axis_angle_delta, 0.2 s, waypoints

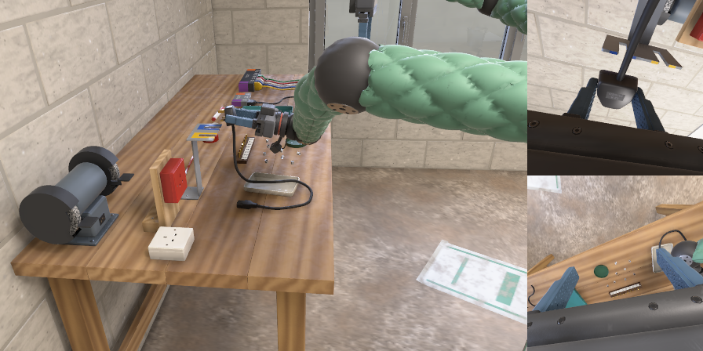R 659 -420 393, 0 0 -100, 0 100 0, 110. L 977 -182 235, 97 18 18, -18 98 0, 48. Camera 539 866 647, 28 -84 -47, -95 -30 -4

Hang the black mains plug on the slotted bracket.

right position: 0.0 0.0 0.0
left position: 0.8 0.1 -0.1; rotation: -0.86 -0.49 -0.10 0.1; gripper: 3.8
